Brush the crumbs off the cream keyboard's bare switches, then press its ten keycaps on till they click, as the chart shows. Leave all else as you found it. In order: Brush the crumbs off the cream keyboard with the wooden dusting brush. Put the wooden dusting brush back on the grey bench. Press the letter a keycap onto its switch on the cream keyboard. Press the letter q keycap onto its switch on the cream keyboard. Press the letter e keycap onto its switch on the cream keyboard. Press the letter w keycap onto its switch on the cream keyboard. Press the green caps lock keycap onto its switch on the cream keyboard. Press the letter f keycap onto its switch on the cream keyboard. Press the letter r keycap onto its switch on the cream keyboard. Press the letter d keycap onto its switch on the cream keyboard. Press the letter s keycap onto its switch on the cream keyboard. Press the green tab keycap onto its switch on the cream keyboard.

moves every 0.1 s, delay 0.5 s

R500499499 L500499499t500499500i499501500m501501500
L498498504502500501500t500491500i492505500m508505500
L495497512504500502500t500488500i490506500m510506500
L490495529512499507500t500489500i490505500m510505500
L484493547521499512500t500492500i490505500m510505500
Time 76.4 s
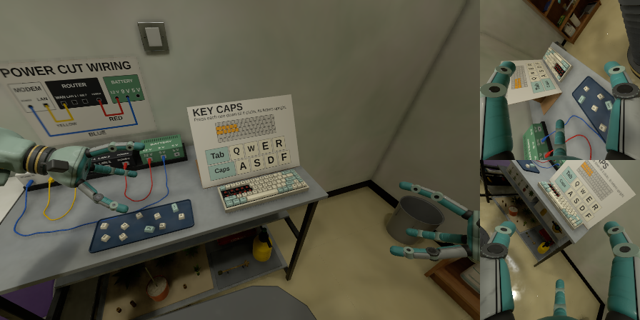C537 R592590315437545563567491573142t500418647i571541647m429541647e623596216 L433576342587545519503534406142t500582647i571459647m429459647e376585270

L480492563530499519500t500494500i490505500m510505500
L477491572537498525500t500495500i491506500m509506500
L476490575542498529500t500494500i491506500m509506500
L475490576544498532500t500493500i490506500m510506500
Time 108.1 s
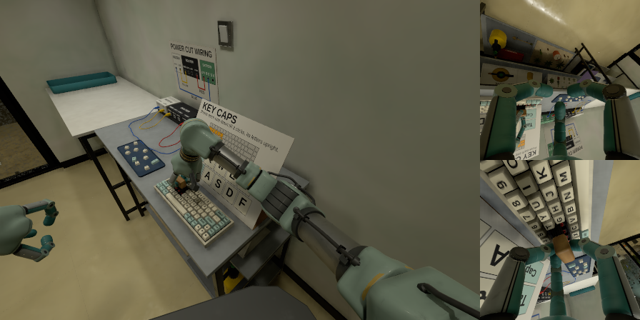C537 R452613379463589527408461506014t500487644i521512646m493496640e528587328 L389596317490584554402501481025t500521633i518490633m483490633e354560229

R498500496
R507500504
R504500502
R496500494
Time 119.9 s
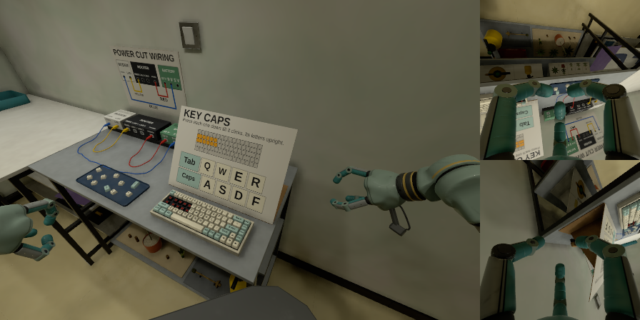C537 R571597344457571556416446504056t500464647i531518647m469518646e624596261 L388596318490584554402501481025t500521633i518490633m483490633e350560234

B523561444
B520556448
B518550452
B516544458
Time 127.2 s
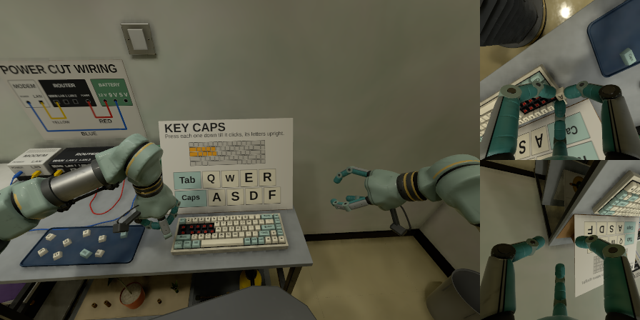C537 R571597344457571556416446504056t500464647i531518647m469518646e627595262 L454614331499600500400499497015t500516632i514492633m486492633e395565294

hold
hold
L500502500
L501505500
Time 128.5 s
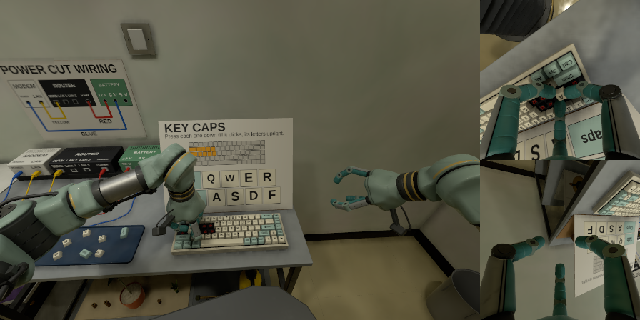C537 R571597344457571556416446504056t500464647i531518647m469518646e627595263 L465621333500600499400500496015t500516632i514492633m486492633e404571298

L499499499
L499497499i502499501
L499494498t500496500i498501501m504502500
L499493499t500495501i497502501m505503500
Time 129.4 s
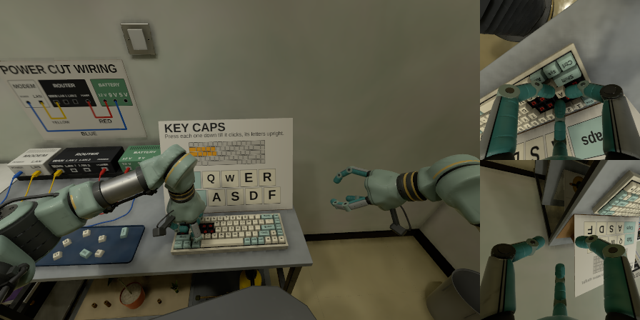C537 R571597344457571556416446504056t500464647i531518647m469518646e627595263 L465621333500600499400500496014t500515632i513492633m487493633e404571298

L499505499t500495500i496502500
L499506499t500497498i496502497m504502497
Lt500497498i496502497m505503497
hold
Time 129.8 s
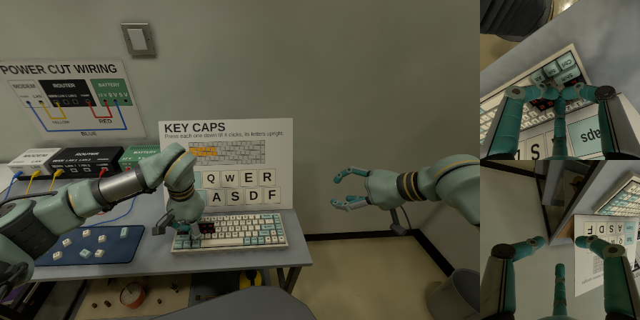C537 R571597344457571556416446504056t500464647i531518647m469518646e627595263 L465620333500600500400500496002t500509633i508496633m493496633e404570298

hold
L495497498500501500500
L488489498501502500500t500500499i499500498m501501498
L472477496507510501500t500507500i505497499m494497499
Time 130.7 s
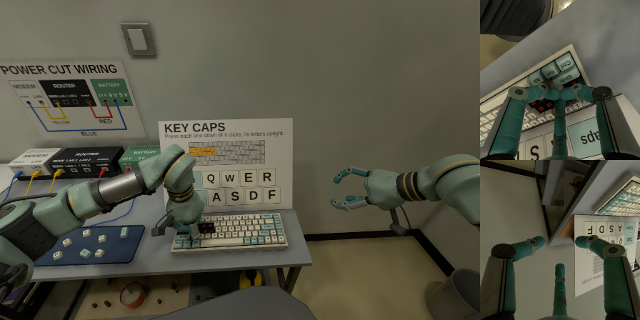C537 R570597344457571556416446504056t500464647i531518647m469518646e627595263 L463620333500600500400500497000t500508633i507496633m493496633e401569297

L418496495498552516500m499500500
L418499496487552514500
L419505497479548508500
L424509498476542503500
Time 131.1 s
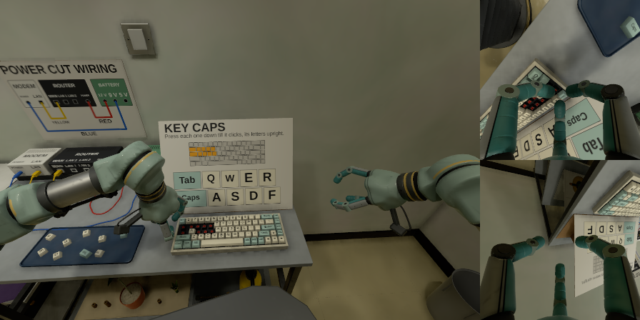C537 R570597344457571556416446504056t500464647i531518647m469518646e627595263 L445611333500598521404493529022t500519633i516491632m484491633e382562284

L438511498480532499500
L454510498486522498500
L473506498
hold
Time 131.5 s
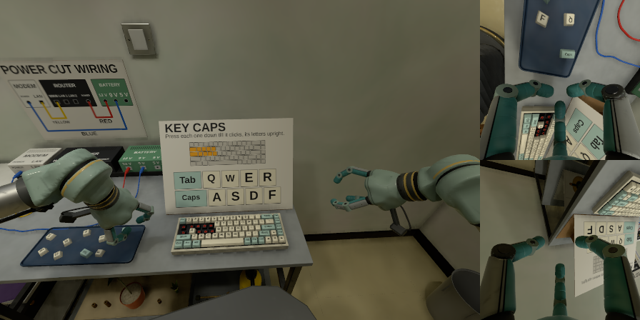C537 R571597344457571556416446504056t500464647i531518647m469518646e627595263 L420611332496598522435481574023t500520633i517490633m483491633e369554271

hold
hold
hold
hold
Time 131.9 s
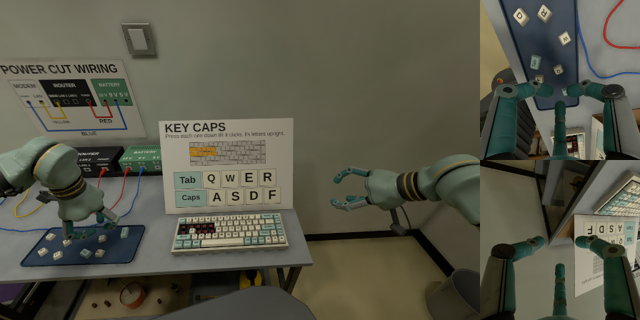C537 R571597344457571556416446504056t500464647i531518647m469518646e627595263 L402614331500600502464498593023t500520633i517490633m483491633e368551269

L499505499
L499512499
L499524499
L499533499
L499533499
L500527499
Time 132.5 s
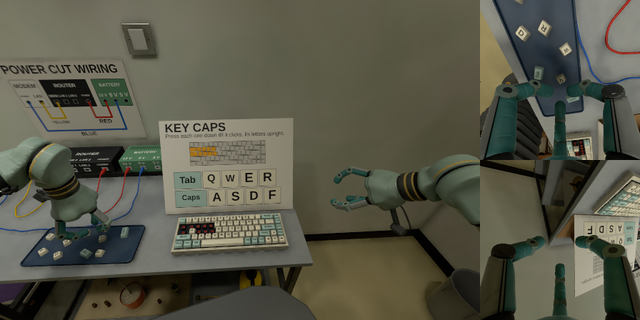C537 R571597344457571556416446504056t500464647i531518647m469518646e627595263 L400615331500600500467500594023t500520633i517490633m483491633e368551269

L500516499
hold
hold
Lt500495500i496502500m504502500
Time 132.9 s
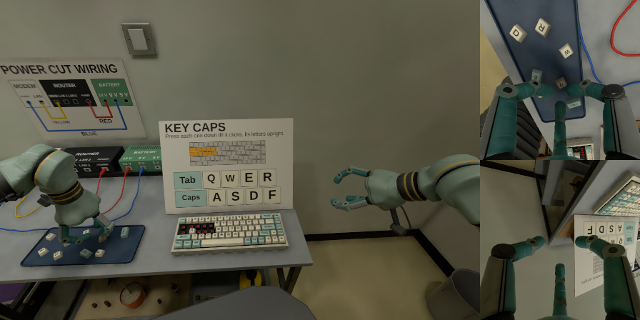C537 R571597344457571556416446504056t500464647i531518647m469518646e627595263 L399622331500600500467500594023t500520633i517490633m483491633e368556269

Lt500494500m505502500
Li496502500m505502500
L500501499t500495500i495502500m505503500
Lt500498500i500499500m500501500
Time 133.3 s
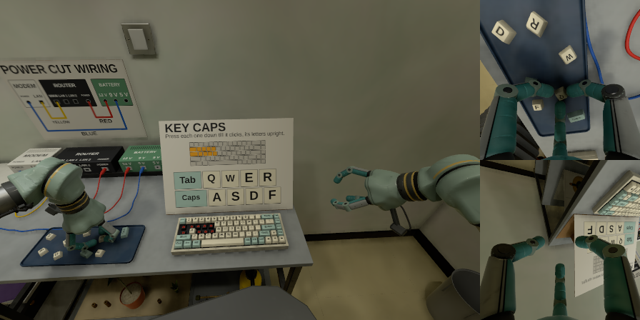C537 R571597344457571556416446504056t500464647i531518647m469518646e627595263 L399628331500600500467500594023t500520633i517491632m483491633e368558269

Lt500499498i497501498m503502497
Lm503502497
hold
hold
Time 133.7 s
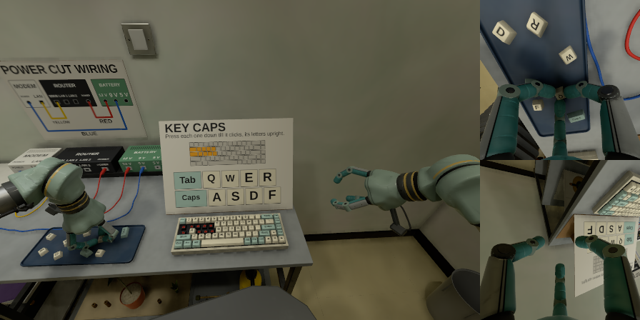C537 R571597344457571556416446504056t500464647i531518647m469518646e627595263 L399627332500600500467500594015t500514633i514492633m487492633e368558269

L502492499
L505481500500498500500
L518465501500490500500
L533453503500480500500
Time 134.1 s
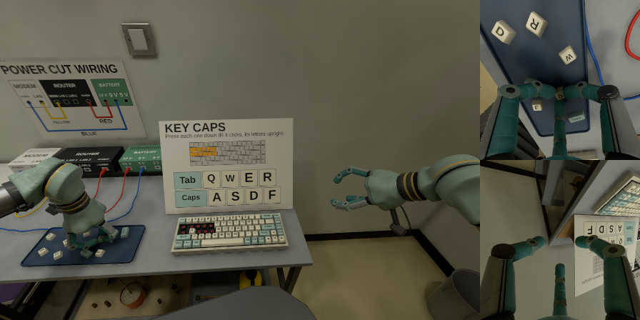C537 R571597344457571556416446504056t500464647i531518647m469518646e627595263 L399628332500600500467500594015t500515633i515492632m487493633e368558269

L553456505500468500500
L569468507500458500500
L581482509500450500500
L586492509500446500500
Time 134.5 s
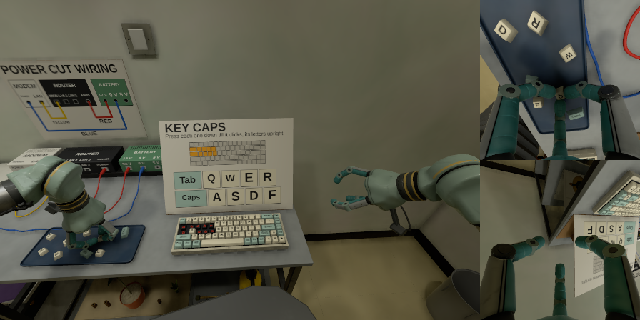C537 R571597344457571556416446504056t500464647i531518647m469518646e627595263 L401624332500600500465500594015t500515632i515492632m487493633e368556269

L588497509500444500500
L588500508500445499500
L586505508500450499500
L580511508500457499500
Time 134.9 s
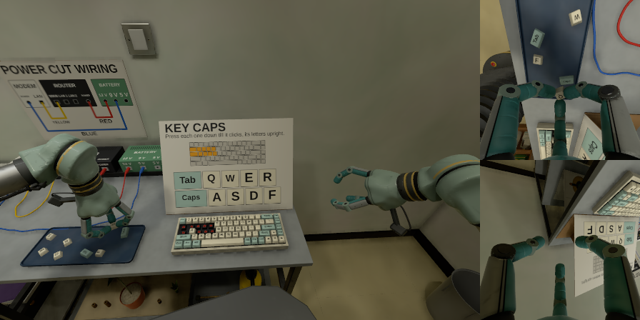C537 R571597344457571556416446504056t500464647i531518647m469518646e627595263 L419613334500600500432500574015t500515632i515492632m487493633e375553278

L564516506500469499500
L545517504501481500500
L524512501
L511506500501496500500
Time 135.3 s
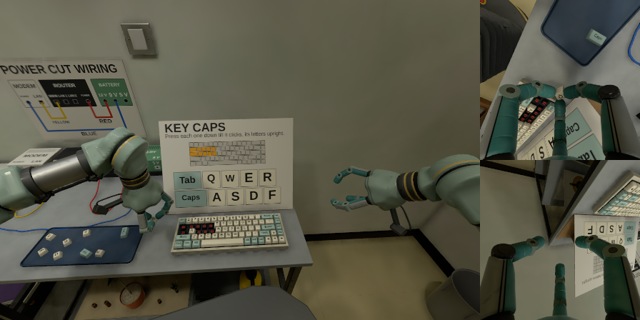C537 R571597344457571556416446504056t500464647i531518647m469518646e627595262 L446613336500600500403500525015t500515632i515492632m487493633e391558292

hold
hold
hold
hold
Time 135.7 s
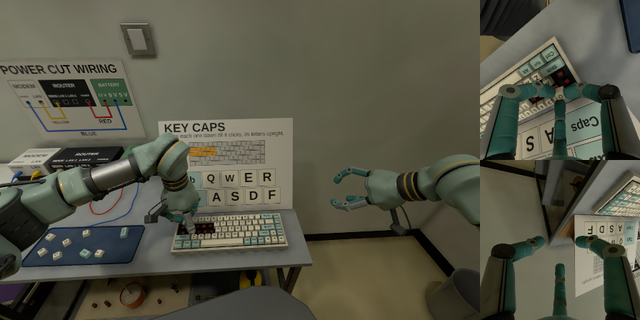C537 R570597344457571556416446504056t500464647i531518647m469518646e627595262 L463618337500600500400500498015t500515632i515492632m487493633e404564299

L499502499
L498504499
L498507499
L498507499
L499506499
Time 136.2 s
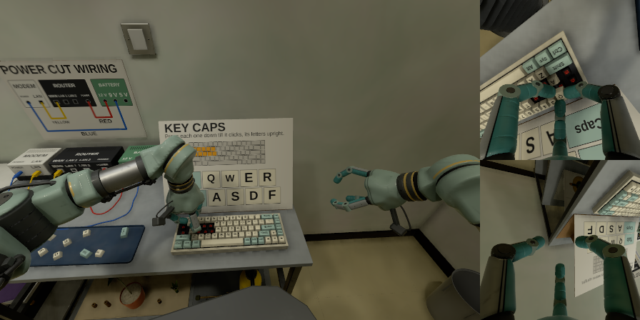C537 R571597344457571556416446504056t500464647i531518647m469518646e627595262 L464618338500600500400500496015t500515632i515492632m487493633e405565300

L499504499t500499500i498501499m503501499
Lt500499500i499500500m501500500
L499501499t500501500i501500500m499500500
Lt500503500i502499500m498499500
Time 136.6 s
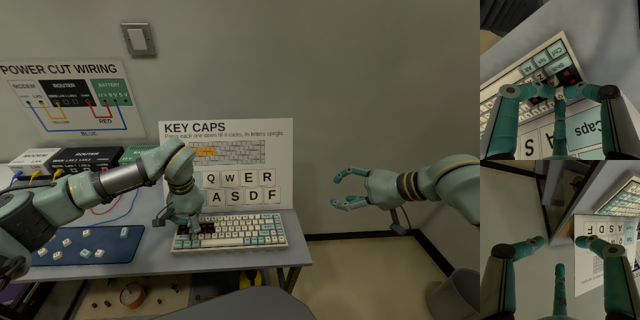C537 R571597344457571556416446504056t500464647i531518647m469518646e627595263 L464620338500600500400500497015t500515632i515492632m487493633e405566299

hold
Lm498499500
L500499499
L500497499m498499501
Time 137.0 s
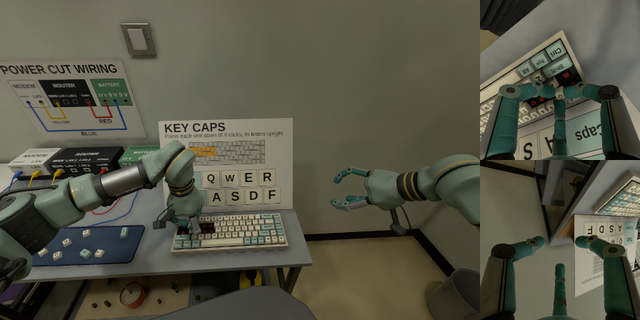C537 R571597344457571556416446504056t500464647i531518647m469518646e627595263 L464621338500600500400500497015t500515633i515492633m487493633e405567299

L500495499t500495500i497501501m503502501
L499494498i496501501
L499494498t500495500i495502500m505503500e501502500
Lt500495500i495503500m505503500e501502500
L499498499t500495500i495503500m505503500
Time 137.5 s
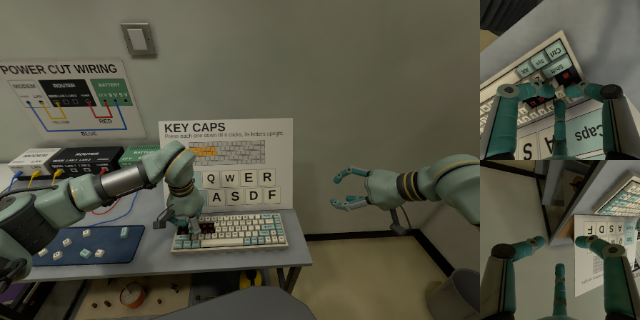C537 R571597344457571556416446504056t500464647i531518647m469518646e627595263 L463622338500600500400500497018t500517633i516492632m486492632e405567299

L499501499t500495500i495503500m505503500
L499503499t500495500i495503500m505503500
L499505499t500499499i499501499m502501499
L500506499t500497498i496502497m504503497
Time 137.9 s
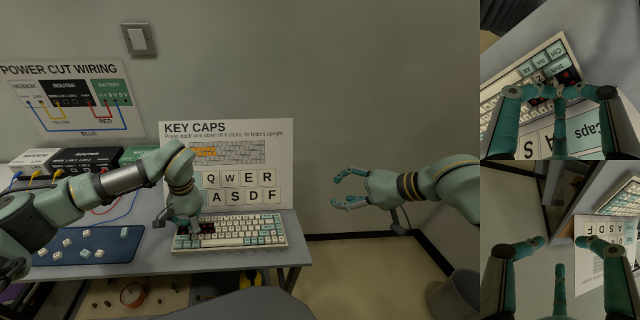C537 R571597344457571556416446504056t500464647i531518647m469518646e627595263 L463620338500600500400500497007t500511633i511494633m490494633e405567299

Lm505503497
L499504498
hold
hold
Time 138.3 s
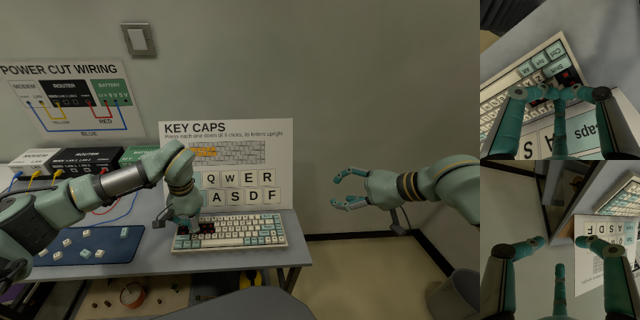C537 R571597344457571556416446504056t500464647i531518647m469518646e627595262 L463621338500600500400500497000t500507634i508496634m494496634e405568299

L493497497m504502498
L485489495501501500500t500501499i499500498m501500498
L468475492507503500500t500507500i505497499m494497499
L451463489515507500500t500512500i509495500m490495499
L434463485523511503500m491495500
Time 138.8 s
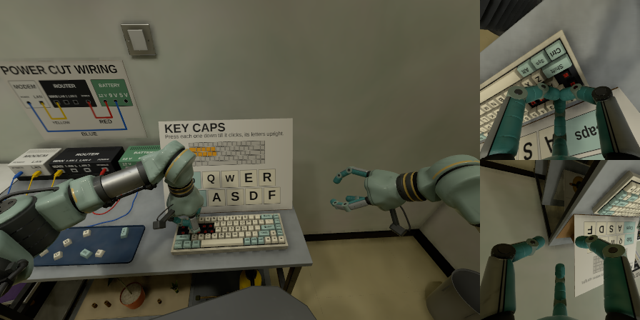C537 R570597344457571556416446504056t500464647i531518647m469518646e627595263 L463622338500600501400500497000t500507633i507496633m494496633e405568299

L422470482529514506500
L415481480529515511500
L412490480526516515500i501499500
L412495480517517517500
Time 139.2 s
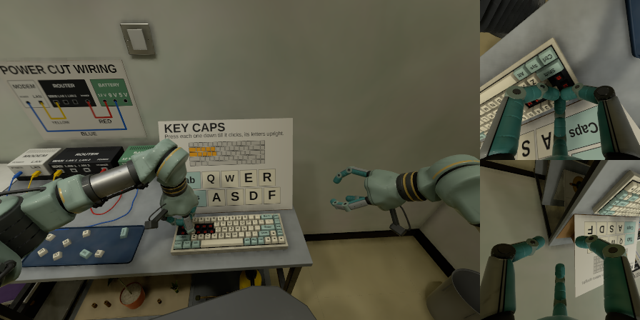C537 R570597344457571556416446504056t500464647i531518647m469518646e627595262 L456617337500600506400500499010t500514633i511494632m489494632e397565295

L411497481508517518500
L411497482495517516500
L410497484485517512500
L409500485476517506500
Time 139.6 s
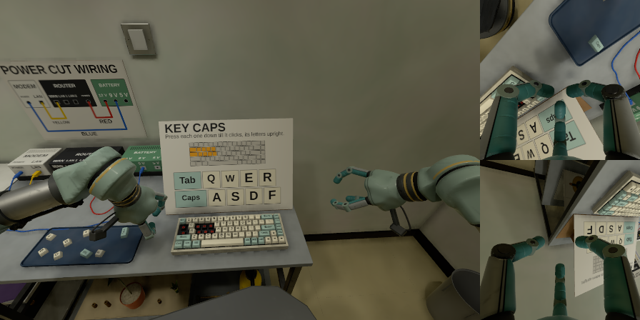C537 R571597344457571556416446504056t500464647i531518647m469518646e627596263 L432609333495593535401490513022t500519633i516491633m484491633e374561277

L409504486471516499500
L411510486470515493500
L417514487472514489500
L433515488480511490500
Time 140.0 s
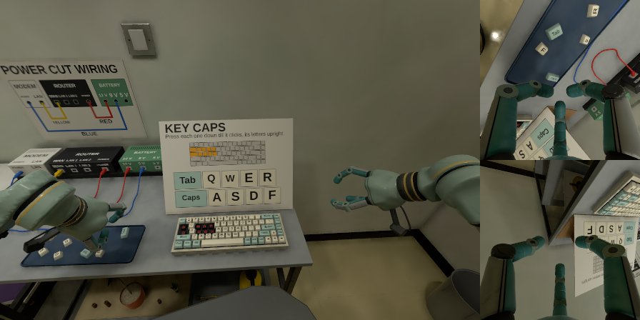C537 R571597344457571556416446504056t500464647i531518647m469518646e627596263 L404609329486591539409473530022t500519633i516490633m484491633e361558257

L451512491487508493500
L472507494
hold
L496500498
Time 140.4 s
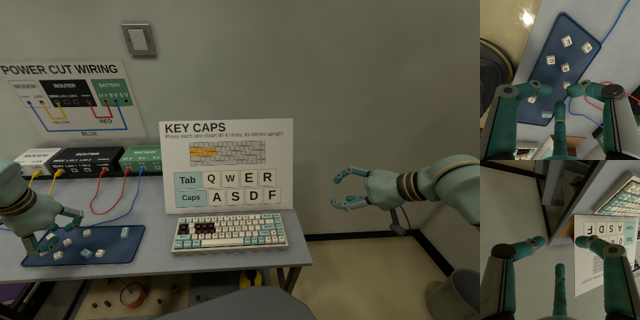C537 R571597344457571556416446504056t500464647i531518647m469518646e627596263 L377612325493599511415489551022t500519633i517490633m484491633e359553251

hold
hold
hold
L500499499
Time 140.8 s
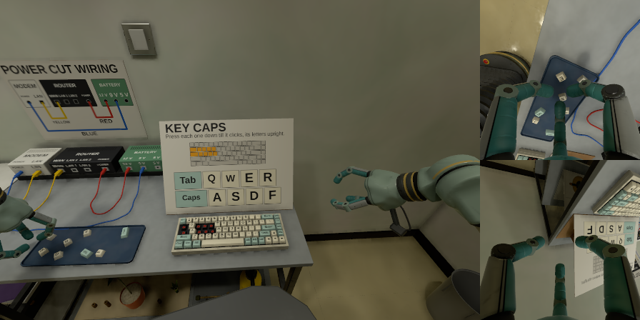C537 R571597344457571556416446504056t500464647i531518647m469518646e627596263 L365615322500600500418500557022t500519633i517490633m484491633e359553252

hold
L501499499
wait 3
L500504499
L500511500
L500523500
L500532500
L500533499
